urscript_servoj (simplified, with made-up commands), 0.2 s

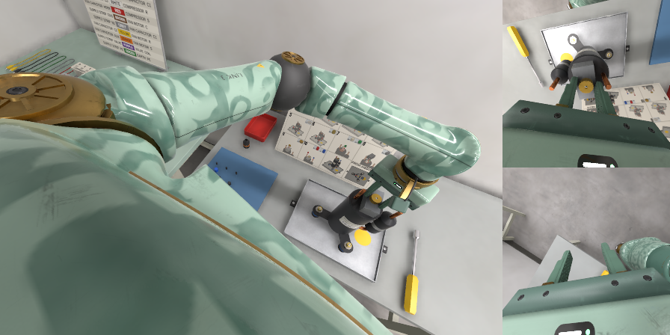R joints 42 80 -51 107 111 -125 8, 327 -515 320, -19 -31 -93, -87 50 1, 55. L joints 77 1 -94 75 107 -99 97, 436 -50 274, 1 0 -100, 14 99 0, 32. Torso joints 486. Base. Head 44 59. Camera 75 47 748, 37 36 -86, 69 -72 0
right: servoj([0.7277, 1.3891, -0.8867, 1.8644, 1.9425, -2.1794, 0.1440])
right: rq_move(128)
left: servoj([1.3486, 0.0188, -1.6325, 1.3070, 1.8634, -1.7308, 1.7016])
left: rq_move(181)
set_torso([0.486])
set_base([0.000, 0.000, 0.0000])
set_head([0.7683, 1.0303])

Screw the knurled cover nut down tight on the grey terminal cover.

right: servoj([0.7285, 1.3879, -0.8867, 1.8625, 1.9430, -2.1807, 0.1436])
left: servoj([1.3463, 0.0187, -1.6330, 1.3038, 1.8602, -1.7290, 1.6979])
set_base([0.000, 0.000, 0.0002])
set_head([0.7658, 1.0294])
